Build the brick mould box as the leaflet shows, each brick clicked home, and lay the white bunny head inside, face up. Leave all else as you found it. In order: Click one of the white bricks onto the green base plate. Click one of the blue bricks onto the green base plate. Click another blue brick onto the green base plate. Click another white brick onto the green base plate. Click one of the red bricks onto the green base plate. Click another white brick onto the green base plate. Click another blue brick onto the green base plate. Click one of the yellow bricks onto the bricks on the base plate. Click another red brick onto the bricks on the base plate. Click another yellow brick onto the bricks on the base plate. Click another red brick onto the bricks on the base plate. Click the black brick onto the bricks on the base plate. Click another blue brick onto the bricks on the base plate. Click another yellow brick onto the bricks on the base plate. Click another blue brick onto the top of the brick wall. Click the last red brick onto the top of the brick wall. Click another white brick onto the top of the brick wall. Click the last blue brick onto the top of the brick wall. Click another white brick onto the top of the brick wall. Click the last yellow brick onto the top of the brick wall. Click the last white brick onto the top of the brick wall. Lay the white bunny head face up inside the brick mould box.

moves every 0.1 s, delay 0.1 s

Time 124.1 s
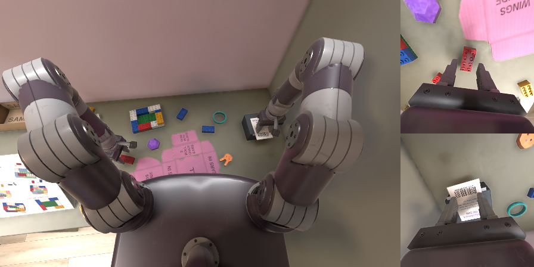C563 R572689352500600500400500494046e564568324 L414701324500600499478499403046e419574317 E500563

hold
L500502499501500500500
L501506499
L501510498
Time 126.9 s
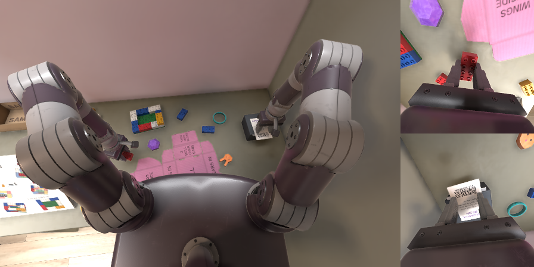C563 R572690353500600500400500494046e564569324 L416697328499600501472501404030e425571315 E500563

L517490540500518500500
L518496542501519500500
L518499542501519499500
L518499542501519499500
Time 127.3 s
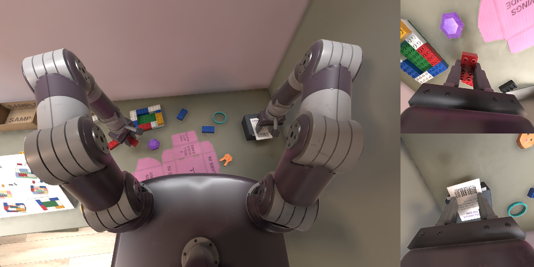C563 R572690352500600500400500494046e564569324 L423694345499600500448499415030e433571322 E500563

L519499543501520500500
L519499543501519500500
L518499542501519500500
L518499543501520500500
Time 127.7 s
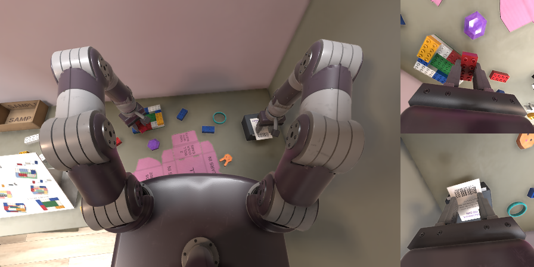C563 R572690352500600500400500494046e564569324 L430694361500600500428500430030e438575327 E500563

L518499543501520499500
L518499542500519499500
L517501540501518500500
L516503536501516500500
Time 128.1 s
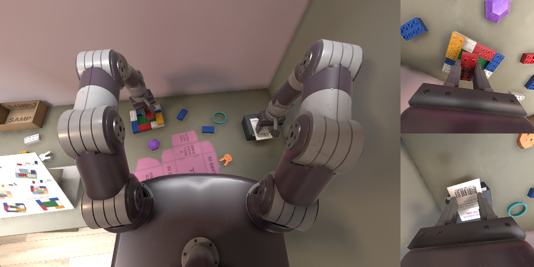C563 R572690352500600500400500494046e564569324 L437693380500600499411500454030e444583335 E500563

L512505526501512500500
L507506516501508500500
L502505507
L500503501
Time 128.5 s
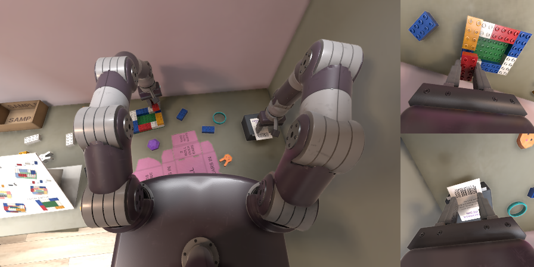C563 R572690352500600500400500494046e564569323 L442696391500600500404500472030e447591339 E500563

L500501499
L500500499
hold
hold
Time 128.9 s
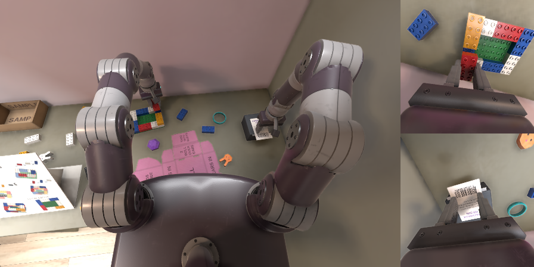C563 R572690352500600500400500494046e564569324 L442697392500600500404500472030e447593340 E500563

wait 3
L501500498
L501502497
L501504497
L500506498
L500508499
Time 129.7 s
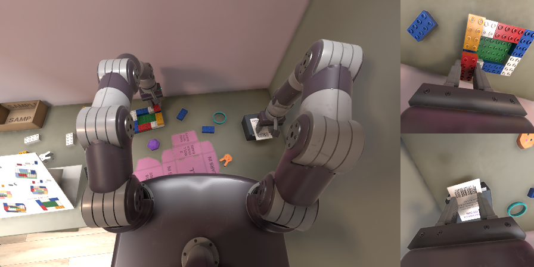C563 R572690352500600500400500494046e564569324 L443698392500600500404500472030e447593340 E500563

L500508500
L500508499
L500508498
L500505498
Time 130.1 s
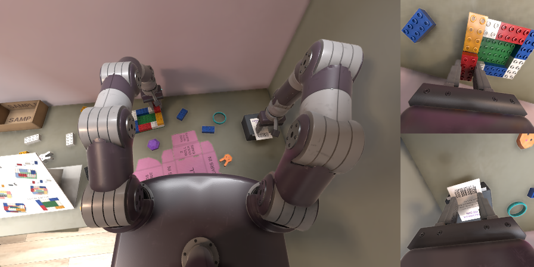C563 R572690352500600500400500494046e564569324 L443702392500600500404500472030e447596341 E500563

L500502498
L500502498
L500502499
L500504499
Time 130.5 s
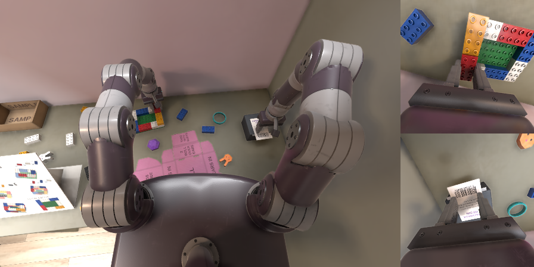C563 R572690352500600500400500494046e564569324 L443704391500600500404500472030e447598341 E500563

L500506499
L500511499
L500515499
L500514499497500499500
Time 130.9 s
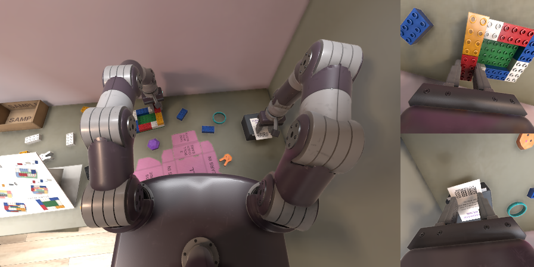C563 R572690353500600500400500494046e564569325 L443705392500600501404500472030e447599342 E500563

L500513499496500499500
L500513498500500500500
L500512498504500501500
L500507498501501500500
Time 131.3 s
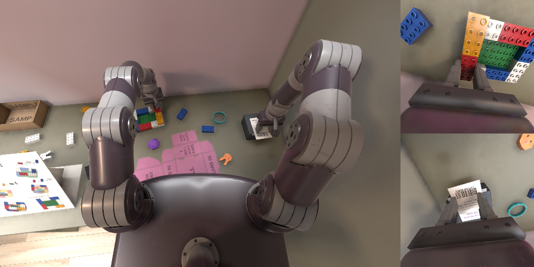C563 R572690353500600501400500494046e564569326 L443705393499600501404500472030e447600343 E500563

L500502498499501499500
L500500498
hold
hold
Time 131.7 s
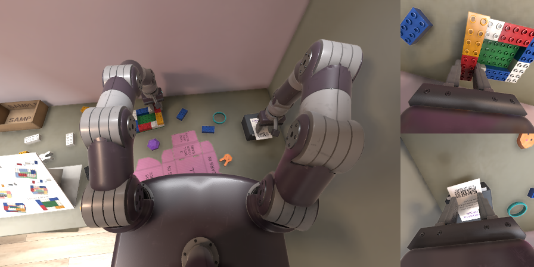C563 R572690352500600500400500494046e564569324 L443705392500600501404500473030e447599341 E500563

hold
hold
L500500498499500500516
hold
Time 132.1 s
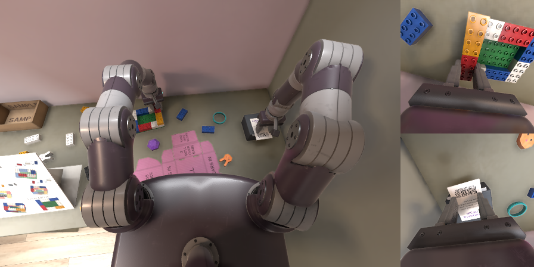C563 R572690352500600500400500494046e564569324 L443705391500600501404500473030e447599341 E500563

hold
hold
L499498499
L499493499
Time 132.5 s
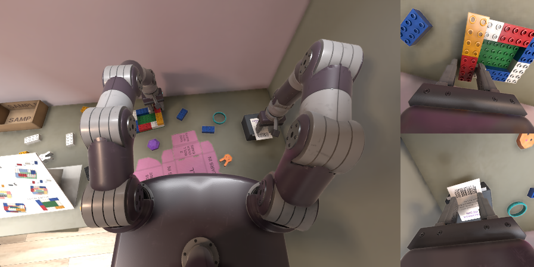C563 R572690352500600500400500494046e564569324 L443706391500600500404500473046e447599341 E500563

L500487499
L499482497500499500500
L496480493500497500500
L489486484500492500500
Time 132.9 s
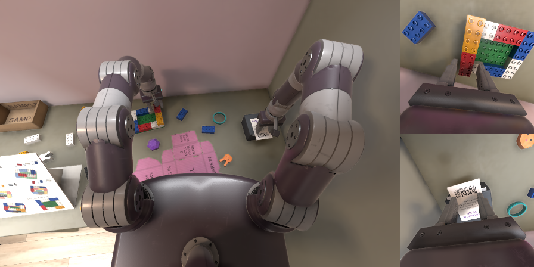C563 R572690352500600500400500494046e564569323 L442700390500600500404500472046e447595340 E500563

L481494475500488500500
L476498468500484499500
L474499463499482499500
L474500461499482500500
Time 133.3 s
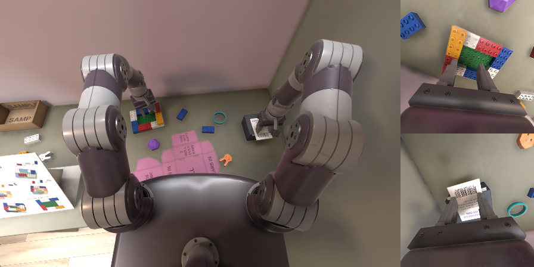C563 R572690352500600500400500494046e564569324 L434697379501600501412501453046e442586336 E500563

L474500461500481501500
L474500460500481501500
L475500460499482500500
L476500460499482500500
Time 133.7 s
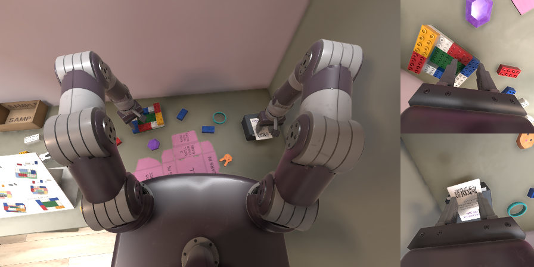C563 R572690352500600500400500494046e564569324 L423697362500600501428501430046e435579329 E500563

L476499459499481500500
L476499459499481500500
L477500459500481500500
L478500459500481501500
